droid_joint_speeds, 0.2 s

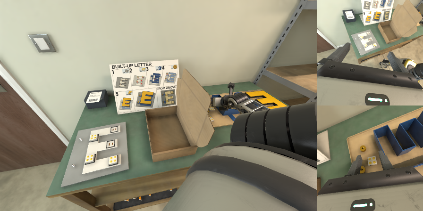R joints 133 136 -132 94 -138 37 24, 264 -702 69, 55 -52 -65, -69 -72 0, 50. L joints 58 49 -9 122 -77 97 0, 381 171 420, 33 -70 -64, -91 -42 0, 110. Torso joints 462. Base. Head -44 40. Camera 101 -59 524, 55 -53 -65, -70 -72 0

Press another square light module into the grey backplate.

[0.06, 0.01, -0.04, -0.02, -0.06, 0.00, 0.03, 0.55, 0.00, 0.00, 0.00, 0.00, 0.00, 0.00, 0.00, 0.00, 0.000, 0.000, 0.000, 0.00, 0.00, 0.00]
